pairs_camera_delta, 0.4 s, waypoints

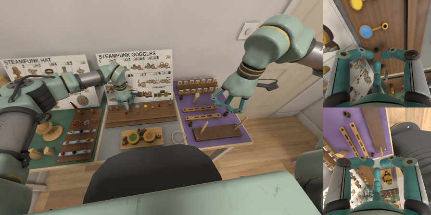R 243 -5 451, 0 61 79, -64 60 -47, 16, tips 0 -16 132, 14 8 132, -14 8 133. L -204 -10 704, 0 61 79, 34 74 -58, 18, tips 0 17 132, 15 -9 133, -15 -9 132. Base. Head -8 52. Camera 1387, 0 -61 -79

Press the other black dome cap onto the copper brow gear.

R: position x=-1 y=+0 z=-1 grip=-1 thumb thumb_x=+0 thumb_y=+0 thumb_z=+0 index index_x=+0 index_y=+0 index_z=+0 middle middle_x=+0 middle_y=+0 middle_z=+0 | L: position x=-1 y=+1 z=+0 grip=+1 thumb thumb_x=+0 thumb_y=+0 thumb_z=+0 index index_x=+0 index_y=+0 index_z=+0 middle middle_x=+0 middle_y=+0 middle_z=+0 | base forward=+0 left=+0 turn_left=+0.0
